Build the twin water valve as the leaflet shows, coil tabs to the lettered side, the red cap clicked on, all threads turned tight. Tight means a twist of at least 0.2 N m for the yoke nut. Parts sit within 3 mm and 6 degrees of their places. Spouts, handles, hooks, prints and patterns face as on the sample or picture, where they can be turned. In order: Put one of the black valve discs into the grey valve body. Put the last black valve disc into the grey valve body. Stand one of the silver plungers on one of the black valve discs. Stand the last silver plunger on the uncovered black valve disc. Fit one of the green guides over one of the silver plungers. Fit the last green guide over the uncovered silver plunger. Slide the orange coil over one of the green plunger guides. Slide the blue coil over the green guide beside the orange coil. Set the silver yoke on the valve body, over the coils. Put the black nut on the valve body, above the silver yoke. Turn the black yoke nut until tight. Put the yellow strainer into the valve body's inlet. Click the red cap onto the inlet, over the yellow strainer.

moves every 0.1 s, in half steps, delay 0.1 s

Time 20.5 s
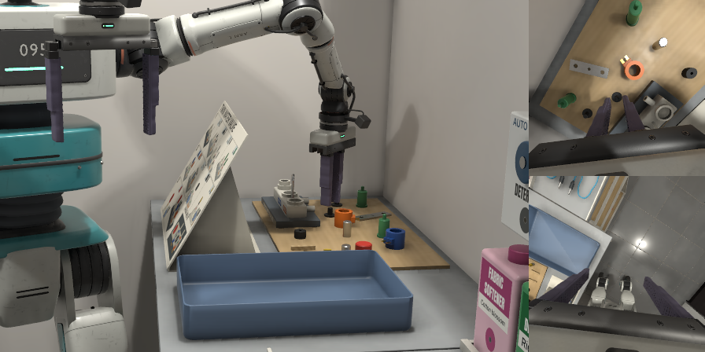C514 R446565557500600500413500451128e372510548 L545636726500600500441500420028e520522671

L500524500
L500520500
L500512500
L500504500
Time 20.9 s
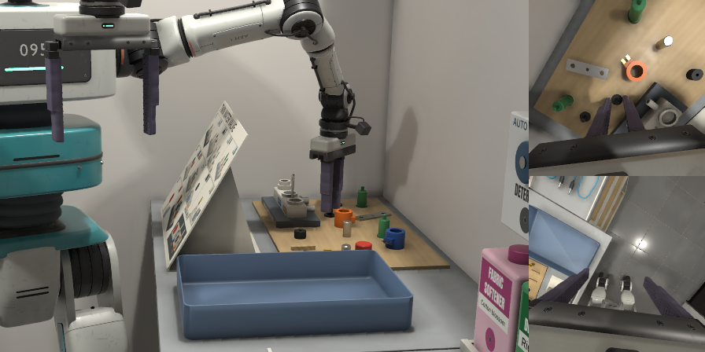C514 R446565557500600500413500451128e372510548 L545640726500600500441500419028e521525674

hold
L500500500500500500472
L500500500
hold
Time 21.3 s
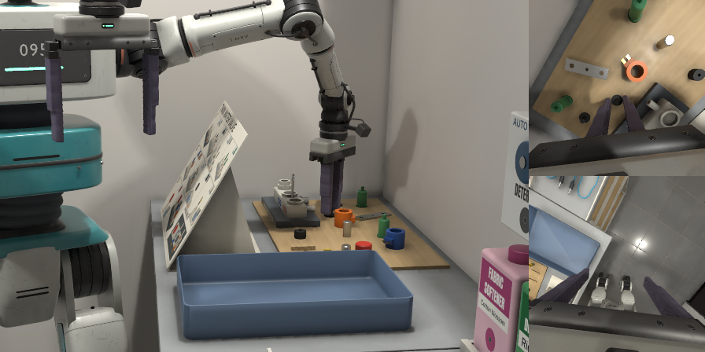C514 R446565557500600500413500451128e372510548 L545641726500600500441500419028e521525674

hold
hold
hold
hold
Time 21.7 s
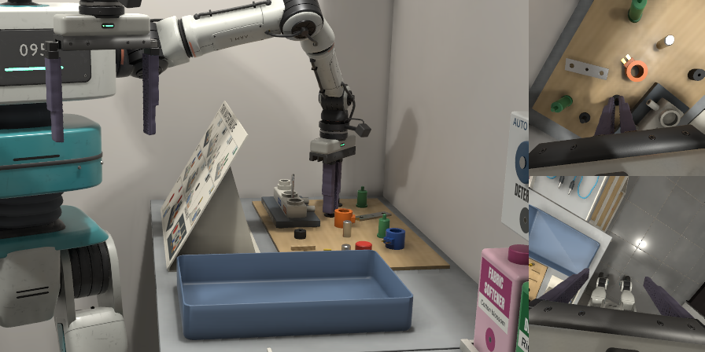C514 R446565557500600500413500451128e372510548 L545641726500600500441500419011e521525674

hold
L500488500
L498472498
L494446494
L485428491
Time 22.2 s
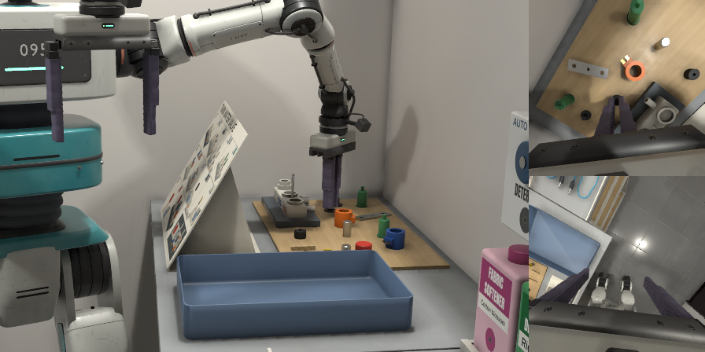C514 R446565557500600500413500451128e372510548 L545638726500600500441500419011e521523673

L469428478
L452442467e477444455
L435468456
L427494450
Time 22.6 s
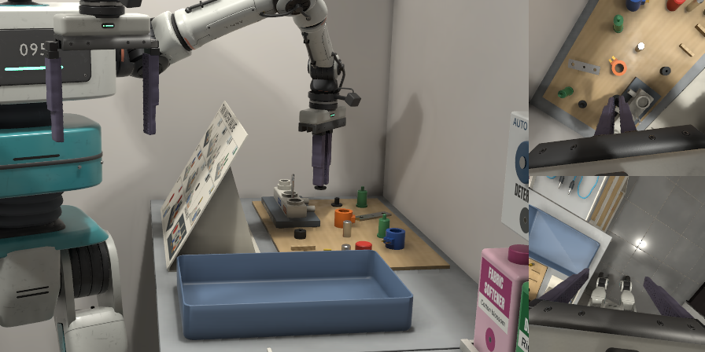C514 R446565557500600500413500451128e372510548 L537622720501600500441500419011e517513664

L435508456
L454512467
L475518481
L490522493
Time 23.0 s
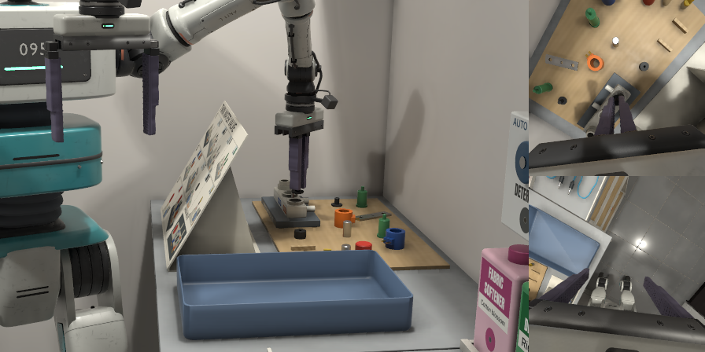C514 R446565557500600500413500451128e372509548 L525624711500600500441500419011e513506657

L498514500
hold
L500500500
hold
hold
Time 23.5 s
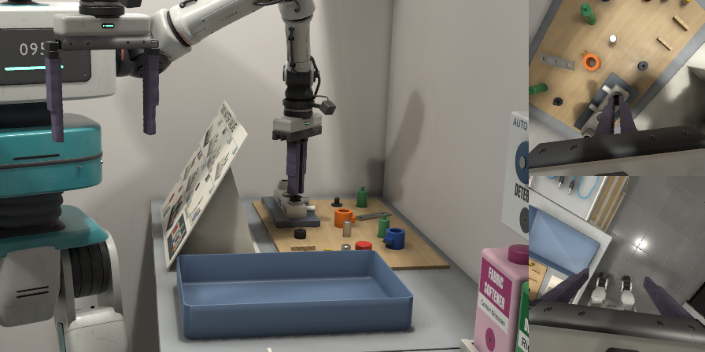C514 R446565557500600500413500451128e372509548 L524626711500600500441500419011e513507658

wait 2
L502506500502500500500
L502510500
L500514500
L500514502
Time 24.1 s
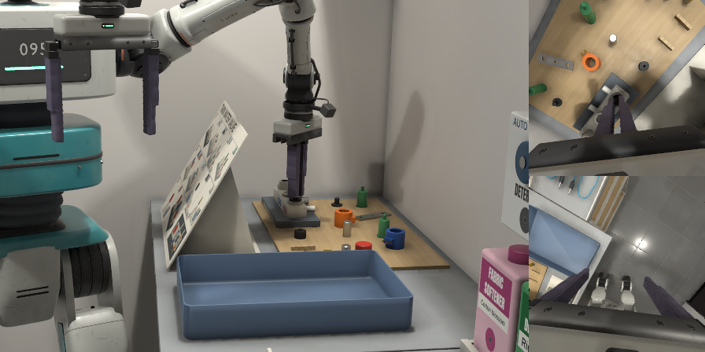C514 R446565557500600500413500451128e372509548 L524628711500600500441500419011e514507658

L500510500
hold
hold
L500502500500500500510
hold
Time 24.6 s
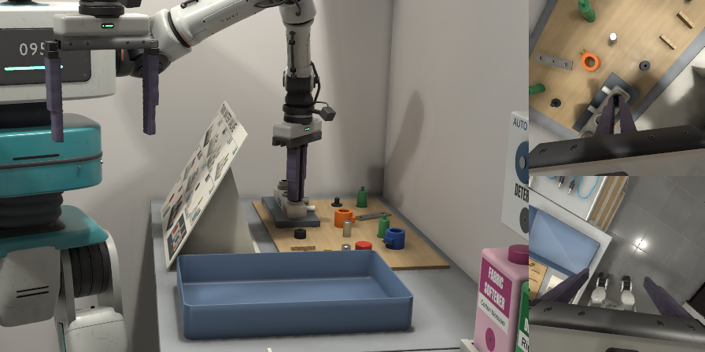C514 R446565557500600500413500451128e372509548 L524629711500600501441500419011e514508659

hold
hold
hold
hold
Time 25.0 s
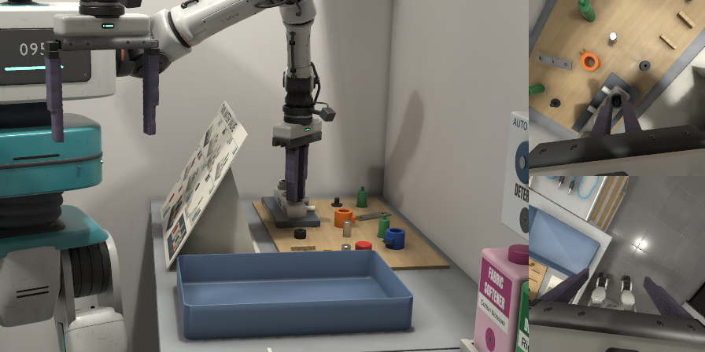C514 R446565557500600500413500451128e372510548 L524630711500600501441500419021e514508659

L500490500
L500476500
L500454500500500500507
L500426502
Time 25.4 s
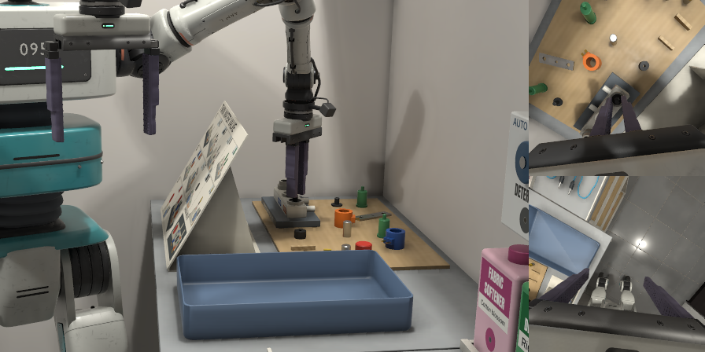C514 R446565557500600500413500451128e372509548 L524626711500600501441500419021e514507658

L509422512
L522444529500496500500
L539478552498494500500
L553508575498492500500
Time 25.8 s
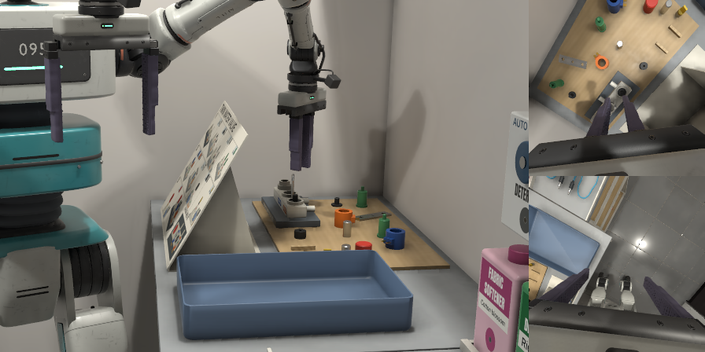C514 R446565557500600500413500451128e372509548 L528612715500600501443501418028e510503653

L559524587500492500500e533546580
L563528588500492500500e527550583
L563532584500492500500
L561542584502492498500
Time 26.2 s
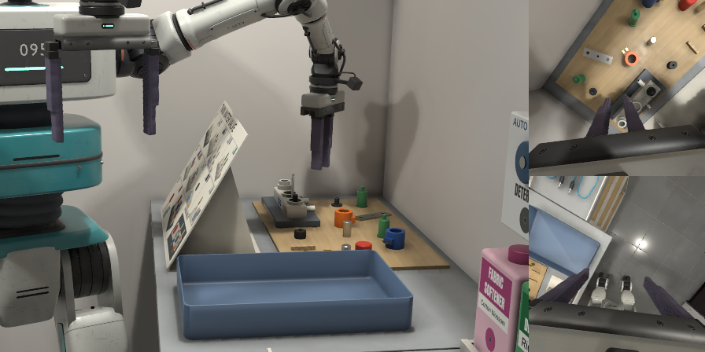C514 R446565557500600500413500451128e372510548 L541617734499600499448499415028e517513669

L552558571502494498500
L539576552
L526574531
L513556513
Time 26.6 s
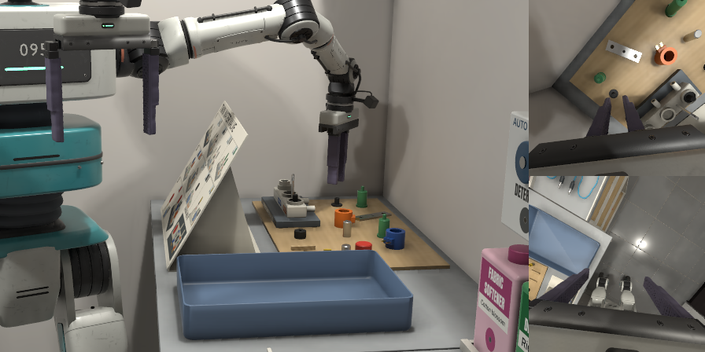C514 R446565557500600500413500451128e372510548 L550630748499600500451499413028e520528687

L506532504
hold
L500502500
hold
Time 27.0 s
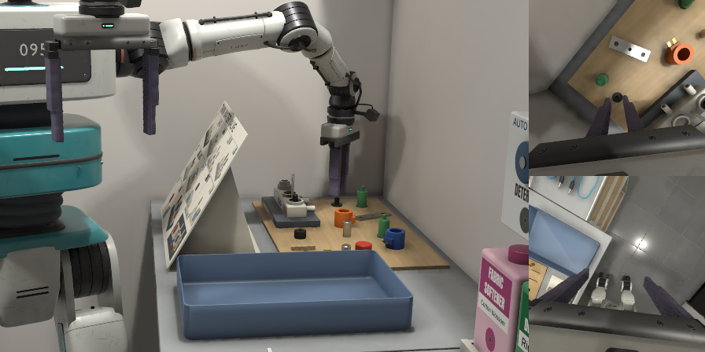C514 R446565557500600500413500451128e372510548 L551636749499600500451500413028e519533691

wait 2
L500510498500498500500
L500520498
L498522500500500498500
L500518500
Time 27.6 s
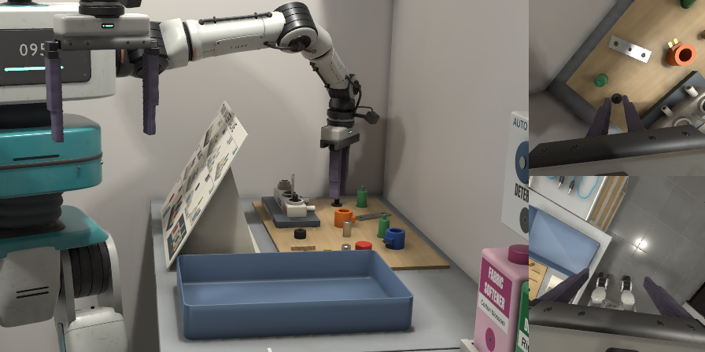C514 R446565557500600500413500451128e372510548 L551638748500600500451500413028e519533692

L500512500
hold
hold
L500500500500500500472
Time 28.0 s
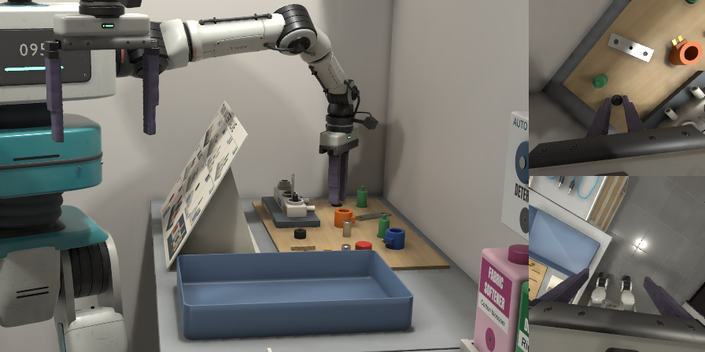C514 R446565557500600500413500451128e372510548 L551641748501600500451500413028e519534693

hold
hold
hold
hold
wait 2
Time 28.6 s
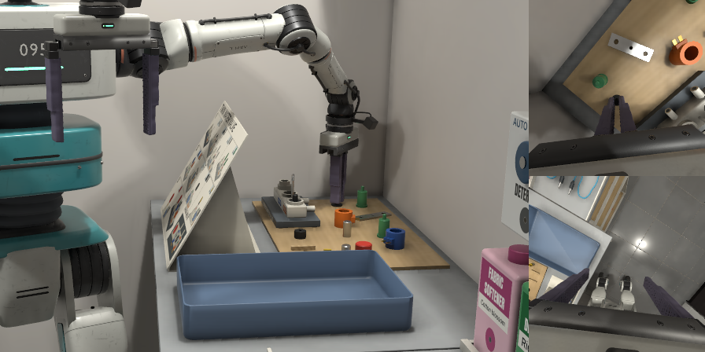C514 R446565557500600500413500451128e372510548 L551641749501600500451500413011e519534693

hold
L500484498
L494466494
L477448483500502500500
L458438470500504502500
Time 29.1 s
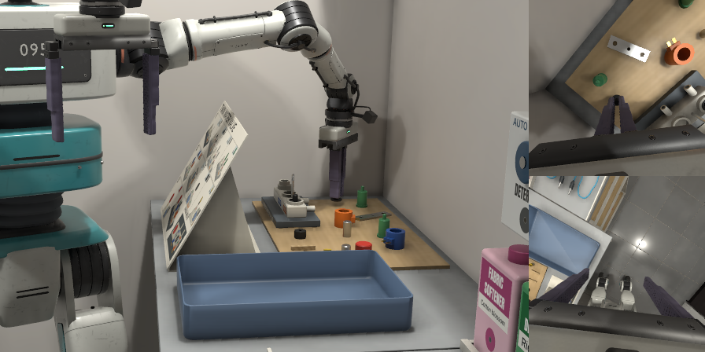C514 R446565557500600500413500451128e372510548 L550636748501600500451501413011e519532691

L435444454500506502500
L418460443498510502500
L412468439498512502500
L416474441500512502500e479438451
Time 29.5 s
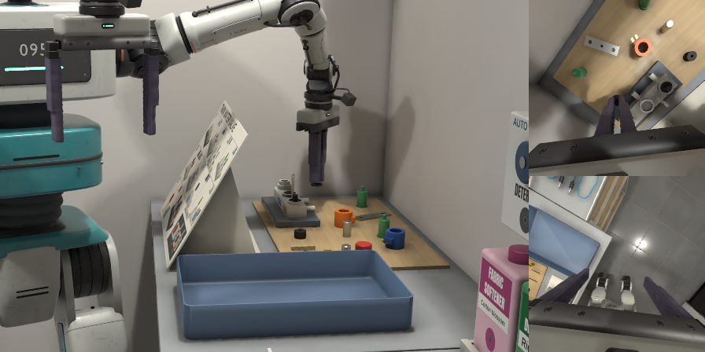C514 R446565557500600500413500451128e372510548 L538626739501600500447501415011e519519677

L431486452500508502500
L450502465498506502500
L473520482
L490530493
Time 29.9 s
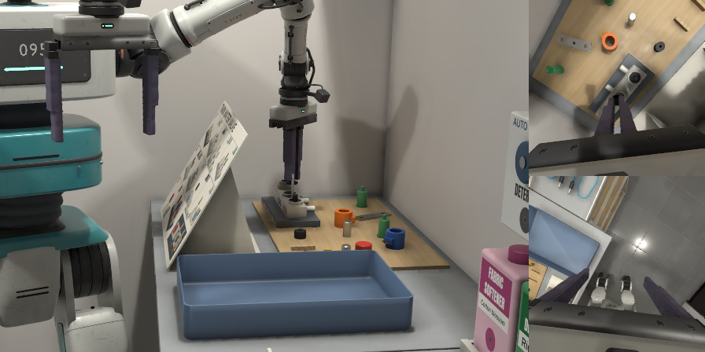C514 R446565557500600500413500451128e372510548 L522623728501600500441501419011e515509670

L498520498500500502500
hold
L500500500
hold
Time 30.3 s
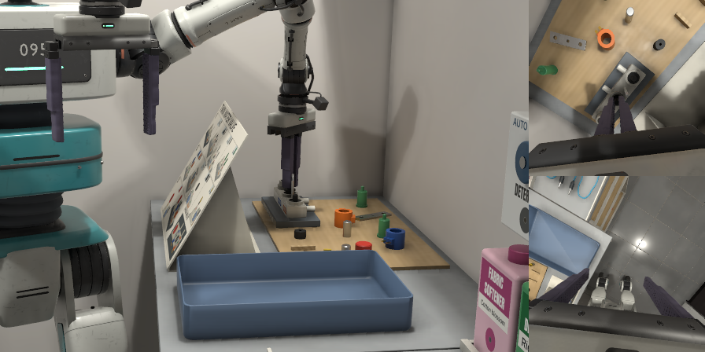C514 R446565557500600500413500451128e372510548 L521627727500600500441500419011e516510671

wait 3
L500506500
L502510502
L502514502
L500514500
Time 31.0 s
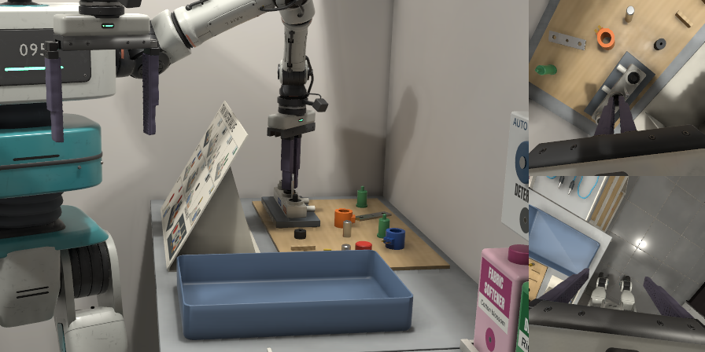C514 R446565557500600500413500451128e372510548 L522628727500600500441500419011e516510671

L500510500
L500504500
hold
hold
L500502500500500500510
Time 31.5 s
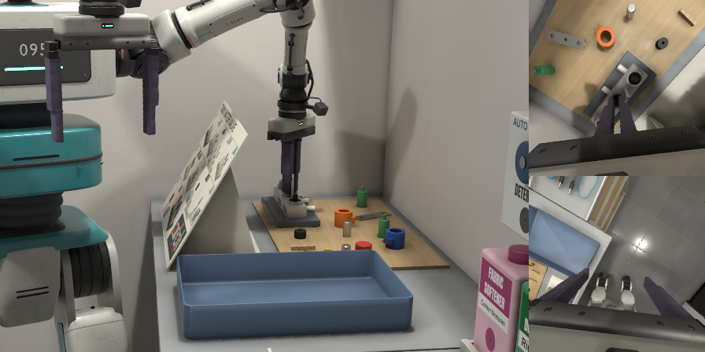C514 R446565557500600500413500451128e372510548 L521630727500600500441500419011e516511672

hold
hold
hold
L500498500
L500486500
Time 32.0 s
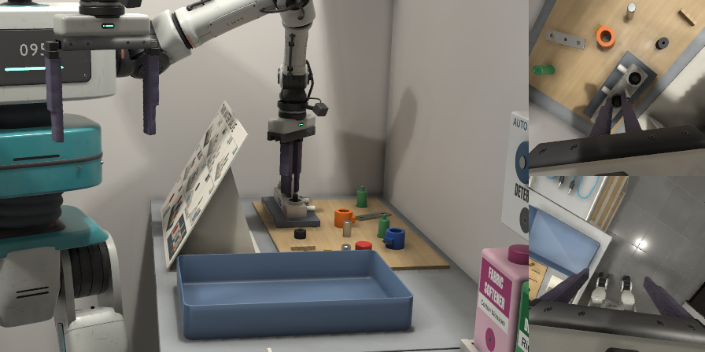C514 R446565557500600500413500451128e372510548 L521630727500600500441500419021e516511672

L500468500500500500513
L500444500
L500424498
L502426494500498500500
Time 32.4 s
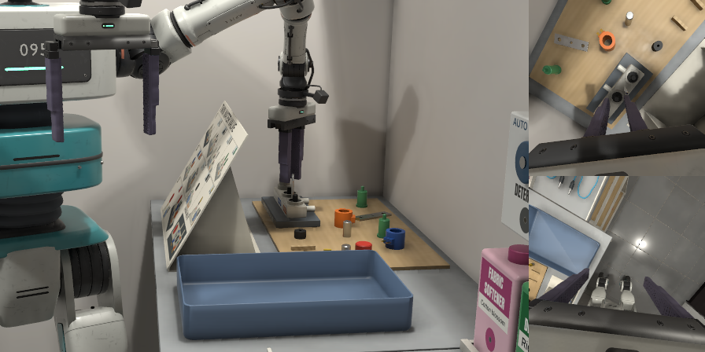C514 R446565557500600500413500451128e372510548 L522621727500600500441500419034e515509669

L503444486500494500500
L510474463500488500500
L520498439498484500500
L527510418500480500500
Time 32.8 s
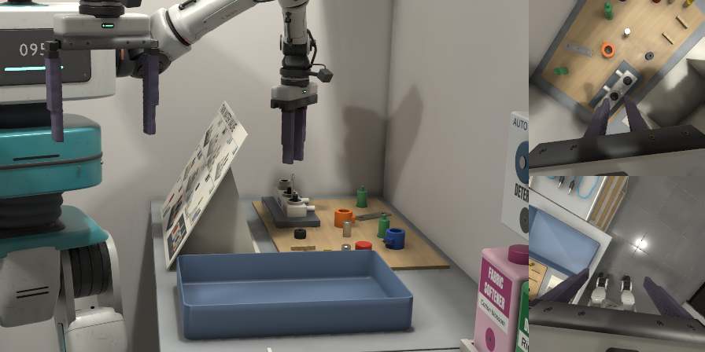C514 R446565557500600500413500451128e372510548 L523611723500600500445501416034e512504660

L530516406500478500500
L530518400500476500500
L530516400498476500500e476506431
L530516402498478500500e474508435
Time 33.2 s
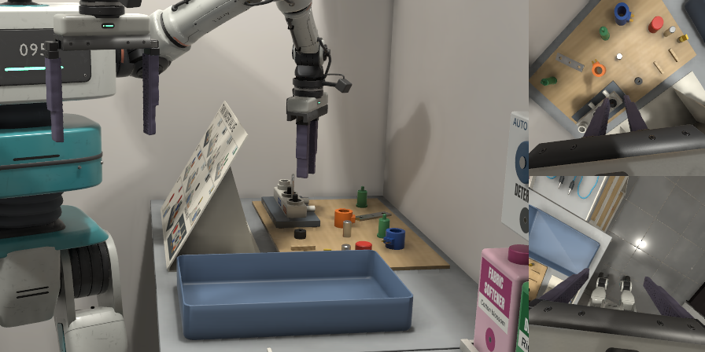C514 R446565557500600500413500451128e372510548 L530614701500600501462501408034e508505643

L532516402498478500500e472514434
L532516400498476500500e472520438
L532516400498476500500e470522440
L532516400500478500500e469524444
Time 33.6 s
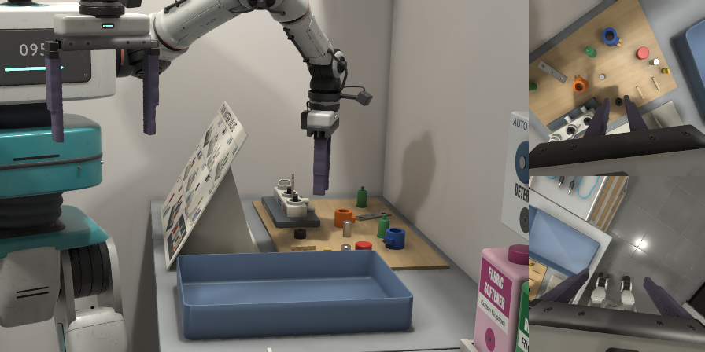C514 R446565557500600500413500451128e372510548 L536617682500600500476500403034e502509629

L530516402500478500500
L530518402498480500500
L530522406498486498500
L525538422498492498500
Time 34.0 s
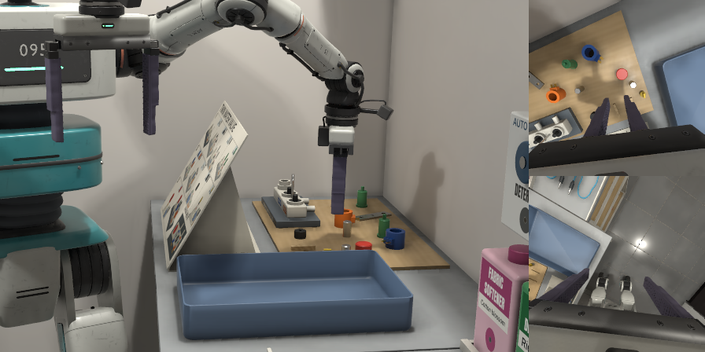C514 R446565557500600500413500451128e372510548 L543622657499600501494500400034e495515616

L517552445498494500500
L510550471
L505536490
L500518498
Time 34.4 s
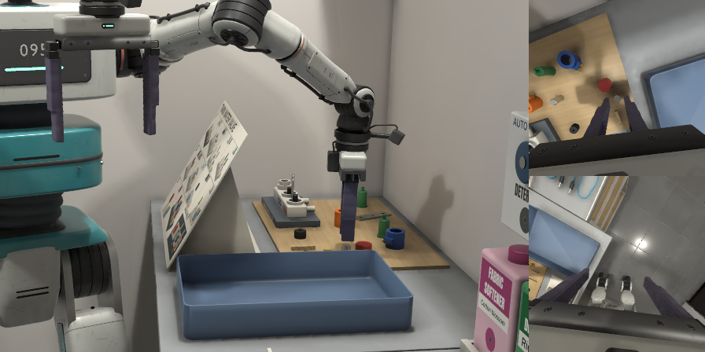C514 R446565557500600500413500451128e372510548 L547631647499600500497500400034e494523612

hold
hold
hold
hold
L500506502502500498500
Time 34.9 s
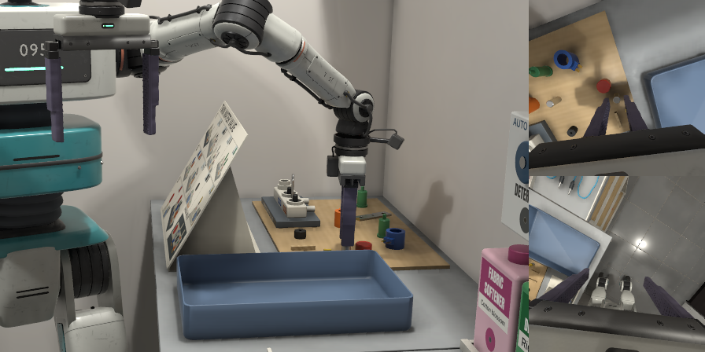C514 R446565557500600500413500451128e372510548 L547633647500600500497500400034e495524612

L500514502
L500524500
L502530500e512512507
L500526500
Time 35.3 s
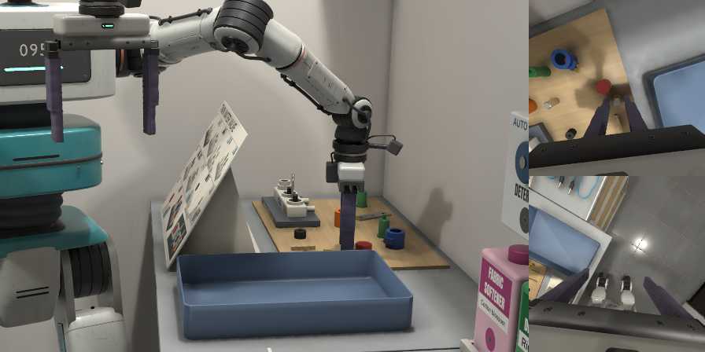C514 R446565557500600500413500451128e372510548 L547636647500600501497501400034e495526612

L498518500
L500510500
hold
hold
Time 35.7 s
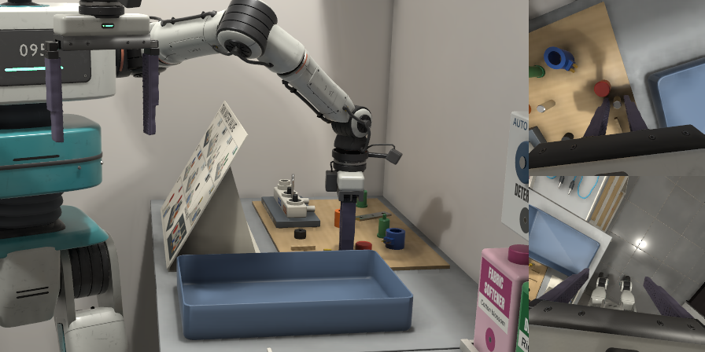C514 R446565557500600500413500451128e372510548 L547640647500600501497501400034e497528612

L500498500500500500466
hold
hold
hold
hold
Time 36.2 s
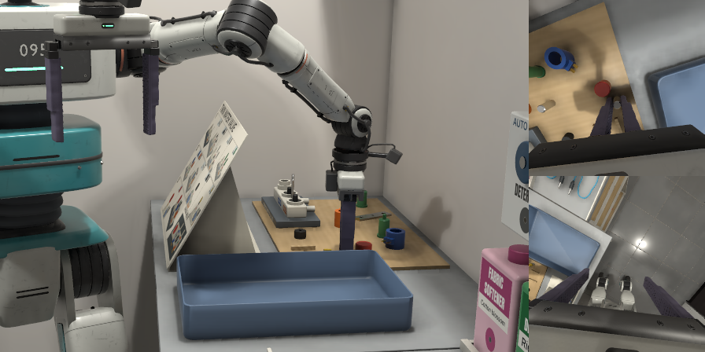C514 R446565557500600500413500451128e372510548 L547640647500600501497501400017e497528612

hold
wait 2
L500488500
L498472504500502500500
L491454521500504500500
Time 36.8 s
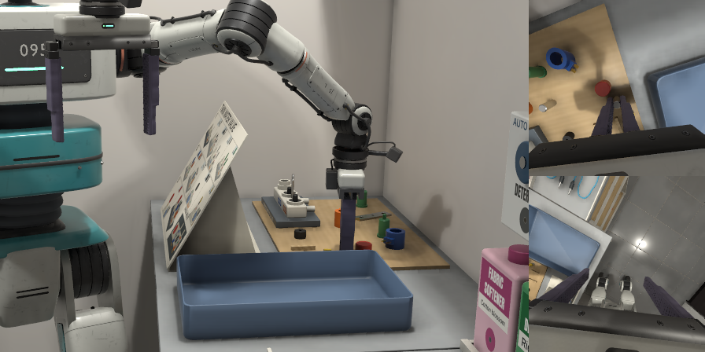C514 R446565557500600500413500451128e372510548 L547638647501600500497501400017e496528612

L485444543500506500500
L476454568500512500500
L469472588500518502500
L468480596500524502500
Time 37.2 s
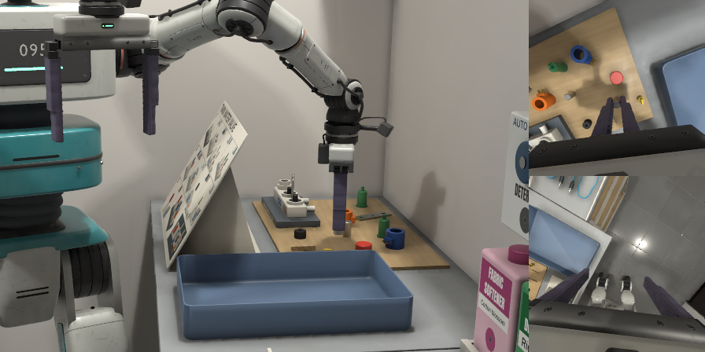C514 R446565557500600500413500451128e372510548 L542628658501600500489500401017e496519615

L466482598500530502500e533468554
L464482598500532500500e534470560
L466482598502530500500e532476560
L468482596502530500500
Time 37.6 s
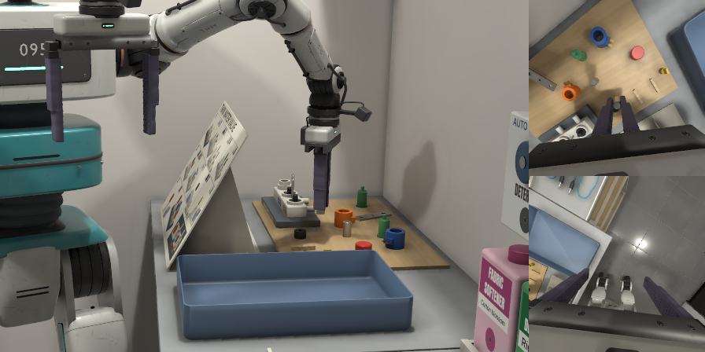C514 R446565557500600500413500451128e372510548 L536625677500600499471499404017e503513627

L466484596502530502500
L466484596500528502500
L469484590500526500500
L474488574502520500500
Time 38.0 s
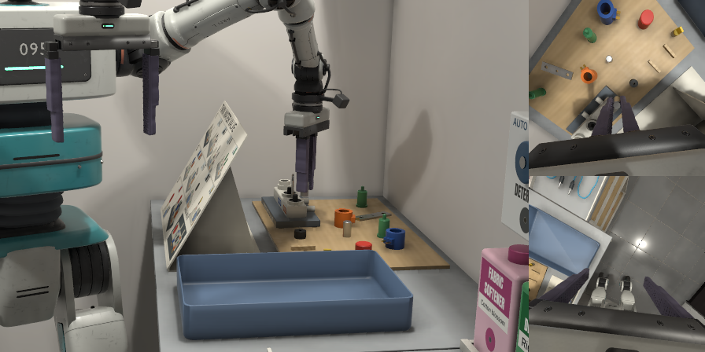C514 R446565557500600500413500451128e372509548 L528621701500600499448499414017e510509642

L481496553502514500500
L490508529
L497518510
L500514500
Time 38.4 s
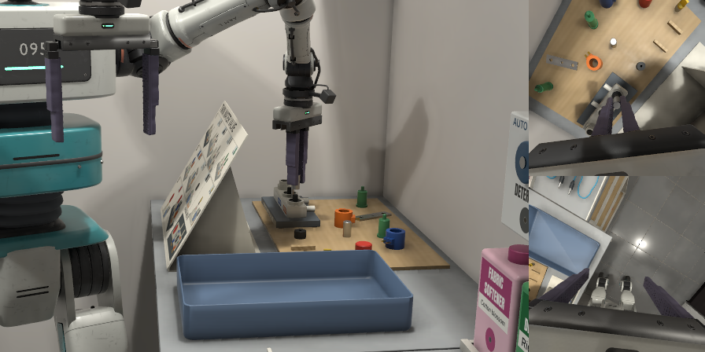C514 R446565557500600500413500451128e372509548 L524621711500600500441500419017e513509651

hold
hold
L500500500
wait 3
L500504500
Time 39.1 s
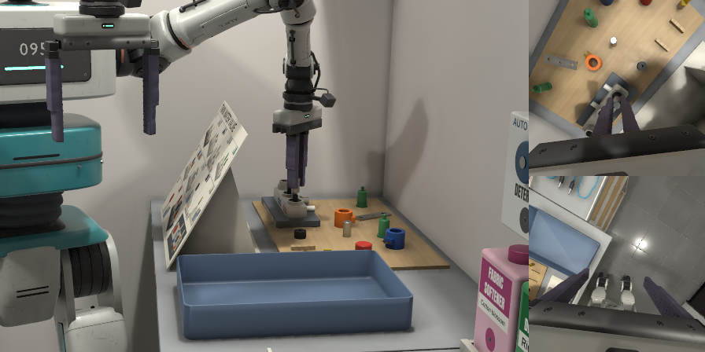C514 R446565557500600500413500451128e372509548 L524622711500600500441500419017e514510652

L500510500
L500516500
L500520500
L500520500
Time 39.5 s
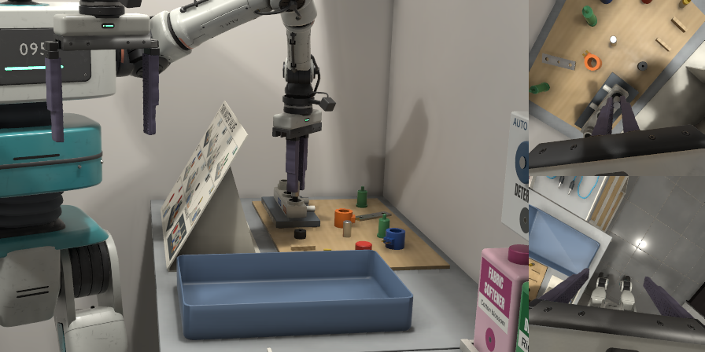C514 R446565557500600500413500451128e372509548 L524625711500600500441500419017e514511653

L500516500
L500508502
hold
hold
